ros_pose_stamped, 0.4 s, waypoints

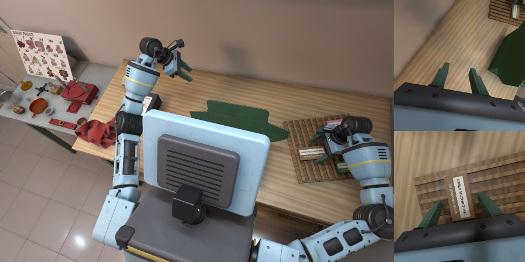R 550 -364 50, -14 36 -92, 93 36 0, 81. L 691 214 251, 19 -52 -83, -94 -34 0, 46. Base. Camera 68 -144 1034, 41 27 -87, 30 -94 -15
right_pose: {position: {x: 0.5500, y: -0.3643, z: 0.0496}, orientation: {x: -0.554, y: -0.808, z: -0.112, w: 0.166}}
right_gripper: {position: 0.0807}
left_pose: {position: {x: 0.6909, y: 0.2144, z: 0.2511}, orientation: {x: 0.783, y: -0.551, z: 0.236, w: 0.165}}
left_gripper: {position: 0.0459}
base: {forward: 0.0000, left: 0.0000, turn_left: 0.000}

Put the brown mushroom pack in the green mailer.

right_pose: {position: {x: 0.5474, y: -0.3581, z: 0.0333}, orientation: {x: -0.555, y: -0.808, z: -0.112, w: 0.166}}
left_pose: {position: {x: 0.6910, y: 0.2144, z: 0.2510}, orientation: {x: 0.784, y: -0.549, z: 0.235, w: 0.168}}
base: {forward: 0.0002, left: -0.0005, turn_left: 0.000}
